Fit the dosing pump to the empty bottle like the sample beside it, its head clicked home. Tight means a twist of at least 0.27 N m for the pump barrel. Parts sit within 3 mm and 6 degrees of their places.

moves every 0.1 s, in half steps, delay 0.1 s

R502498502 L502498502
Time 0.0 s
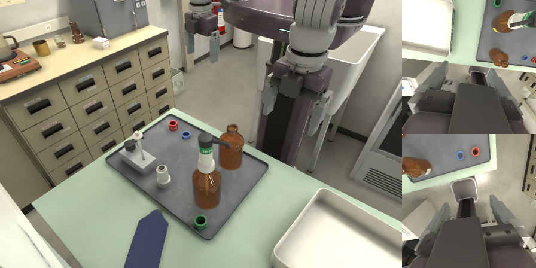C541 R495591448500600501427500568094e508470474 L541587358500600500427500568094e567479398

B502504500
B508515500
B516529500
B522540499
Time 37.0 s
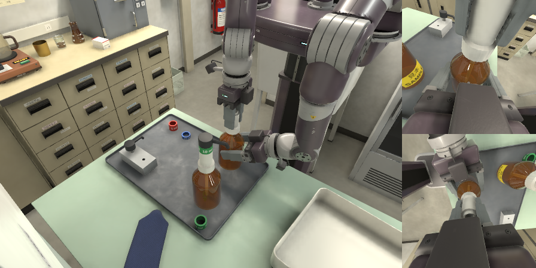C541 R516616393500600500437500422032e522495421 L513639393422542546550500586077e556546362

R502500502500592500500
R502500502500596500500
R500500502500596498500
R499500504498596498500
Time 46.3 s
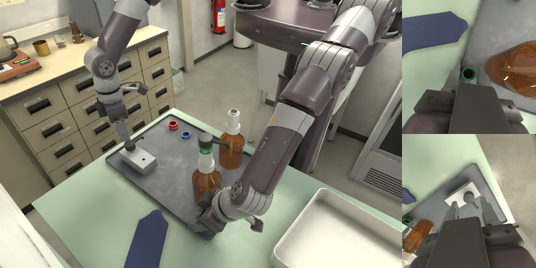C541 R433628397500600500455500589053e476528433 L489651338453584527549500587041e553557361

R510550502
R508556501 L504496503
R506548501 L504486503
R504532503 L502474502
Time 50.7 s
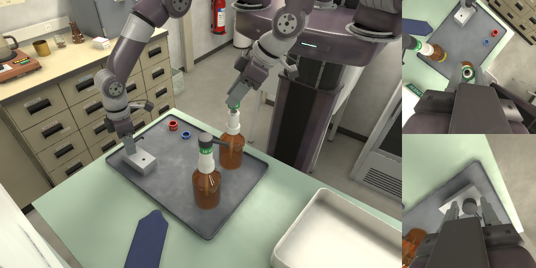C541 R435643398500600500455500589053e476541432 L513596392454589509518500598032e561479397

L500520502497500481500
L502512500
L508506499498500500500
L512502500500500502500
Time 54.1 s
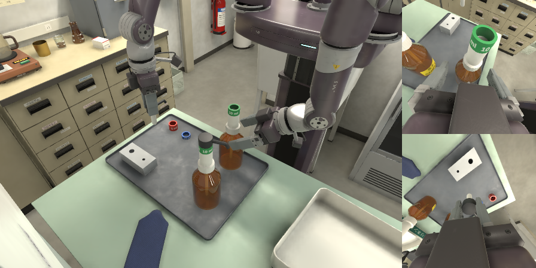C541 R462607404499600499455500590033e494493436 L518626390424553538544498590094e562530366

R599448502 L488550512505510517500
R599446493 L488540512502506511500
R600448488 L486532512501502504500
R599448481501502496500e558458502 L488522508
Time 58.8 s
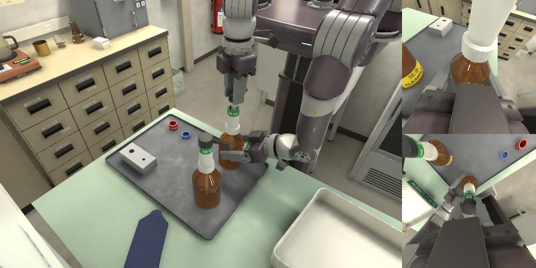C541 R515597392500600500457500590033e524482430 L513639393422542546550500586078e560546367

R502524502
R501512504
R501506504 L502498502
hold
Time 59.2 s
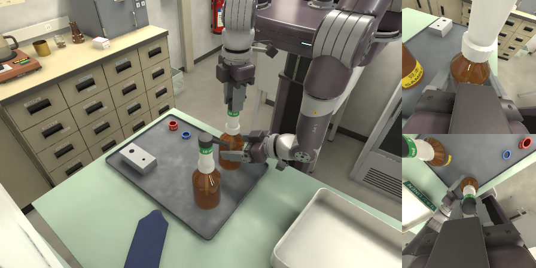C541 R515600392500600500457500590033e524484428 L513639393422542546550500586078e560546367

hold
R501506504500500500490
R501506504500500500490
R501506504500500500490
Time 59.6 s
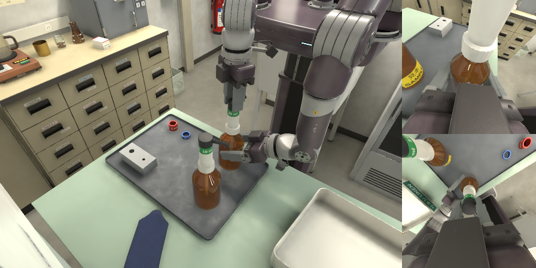C541 R515600392500600500457500590032e524484428 L513639393422542546550500586078e560546367

hold
R501508504
R502514502
R502520502
R501524504
R501526504
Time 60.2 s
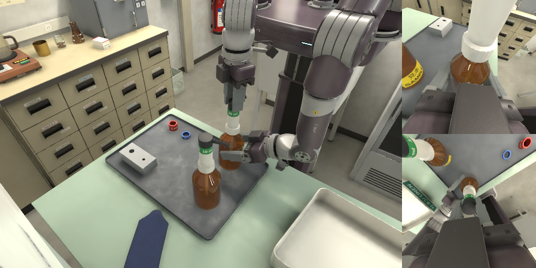C541 R515600392500600500457500590032e524484428 L513639393422542546550500586078e560546367

hold
R502522502
R502514502
R501506504
R502498502
R502494502
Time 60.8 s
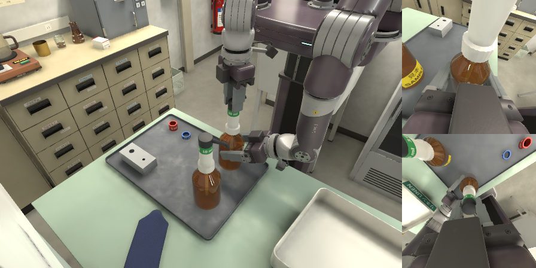C541 R515601392500600500457500590032e524484428 L513639393422542546550500586078e560546367

hold
hold
hold
R501494504500500500522 L500498502500500500517
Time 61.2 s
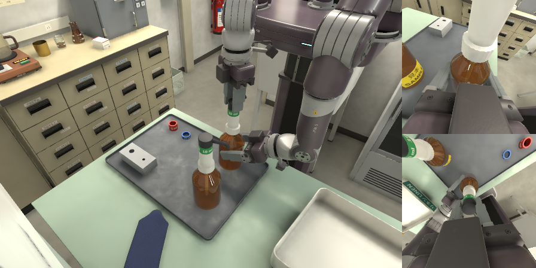C541 R515600392500600500457500590032e524484429 L513639393422542546550500586078e560546367

hold
hold
hold
R500490502 L509496496
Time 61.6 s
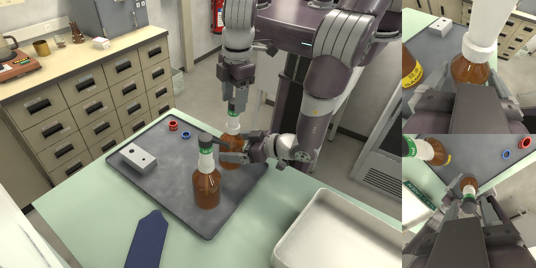C541 R515600392500600500457500590054e524483429 L513639393422542546550500586094e560546367

R500474502 L524488488
R503454505 L542474479
R506436513 L561462468
R508428524 L568454463
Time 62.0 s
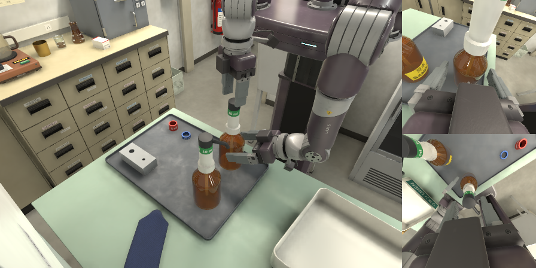C541 R516591393500600500457500590054e525478434 L522634388422542546550500587094e568541361

R510434536 L563446465
R509448538 L550448472
R504464531 L533460484
R502480521 L518476491
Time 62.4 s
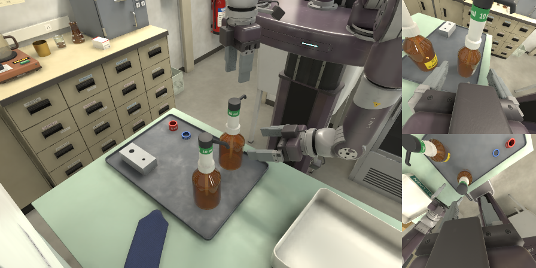C541 R517579400500600500457500590054e528470445 L533624381422542545550500587094e579531355

hold
L500496500
hold
hold
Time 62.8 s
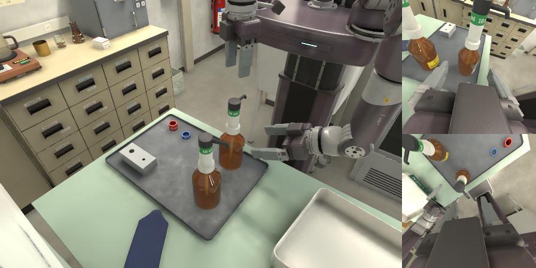C541 R517579401500600500457500590054e528469446 L534623380422542546550500586094e580530354

R501498504 L501498504
hold
hold
hold
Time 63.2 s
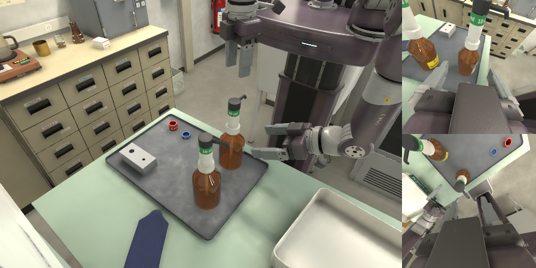C541 R518579401500600500457500590054e528469446 L534623381422542546550500586094e580530354

hold
hold
hold
hold
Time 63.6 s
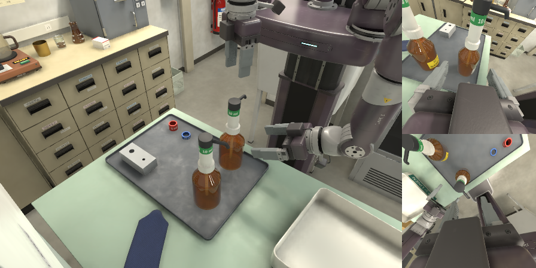C541 R517579401500600500457500590054e528469446 L534623381422542546550500586094e580530354

hold
hold
hold
hold
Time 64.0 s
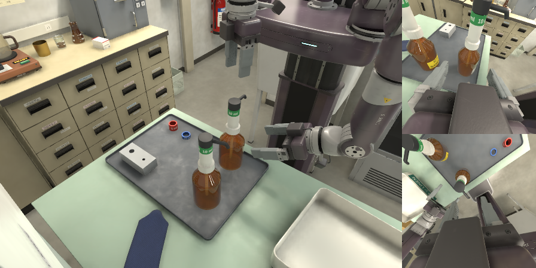C541 R517579401500600500457500590054e528469446 L534623381422542546550500586094e580530354

done
